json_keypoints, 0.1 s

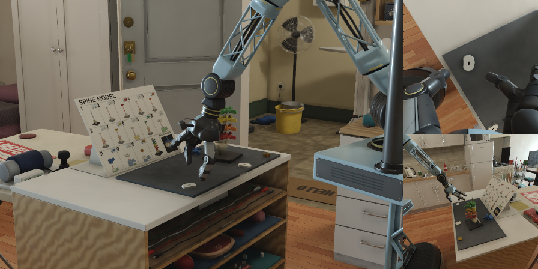R 567 351 85, 23 15 -96, 96 -22 20, 78, tips 0 -59 176, 30 125 157, 0 42 173, -30 123 158. Base. Camera -864 1511 638, 75 -62 -24, -64 -77 0
{"arm": {"points": [538.7, 332.7, 200.0, 519.6, 361.5, 75.0, 613.5, 340.0, 94.3], "thumb": [0.0, -59.4, 175.9], "index": [30.3, 124.7, 156.8], "middle": [0.0, 42.1, 172.7], "ring": [-30.3, 123.2, 158.4]}, "base": [0.0, 0.0, 0.000]}

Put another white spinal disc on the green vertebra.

{"arm": {"points": [537.1, 336.2, 189.7, 526.2, 364.0, 66.7, 603.4, 346.3, 82.3], "thumb": [0.0, -49.4, 175.9], "index": [30.3, 123.9, 156.7], "middle": [0.0, 32.1, 159.7], "ring": [-30.3, 124.9, 156.8]}, "base": [-0.2, 0.0, 0.000]}
